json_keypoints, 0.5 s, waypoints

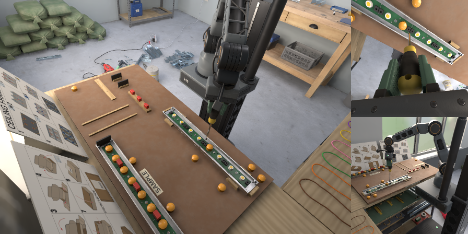R 393 306 229, 0 0 -100, 68 -74 0, 31. Base. Camera 850 581 680, -50 -50 -71, -77 64 9
{"arm": {"points": [392.7, 306.2, 348.7, 375.5, 324.9, 228.7, 409.9, 287.4, 228.7]}, "base": [0.0, 0.0, 0.000]}

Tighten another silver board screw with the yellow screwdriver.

{"arm": {"points": [391.8, 330.0, 349.7, 371.9, 323.8, 229.7, 411.6, 335.9, 229.6]}}
